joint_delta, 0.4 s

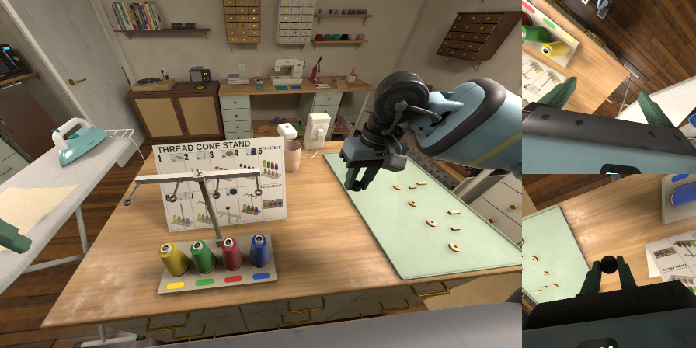R joints 107 55 -74 113 -84 105 -118, 429 -274 254, -1 -2 -100, 5 100 -2, 28. L joints 133 89 -86 132 -68 112 -107, 280 396 310, 0 0 -100, -43 90 0, 110. Torso joints 476. Base. Camera 148 -8 564, 74 -7 -67, -10 -100 0

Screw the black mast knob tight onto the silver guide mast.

R618362420457574470494473 L499501499500499499499500 B500500500
